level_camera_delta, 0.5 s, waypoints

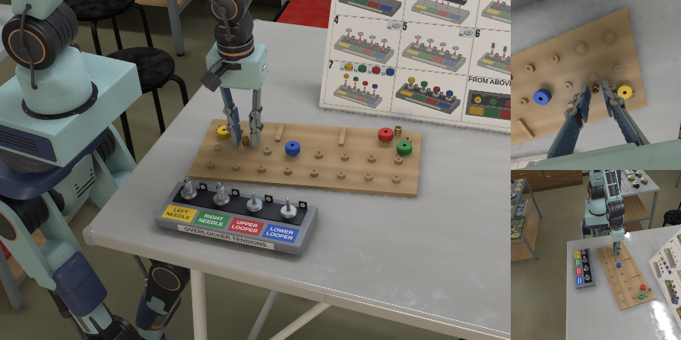R -86 839 1137, 0 100 1, -96 0 29, 25. Base. Camera 870, -5 63 77, 100 8 0

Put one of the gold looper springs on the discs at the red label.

R500499500500500500484
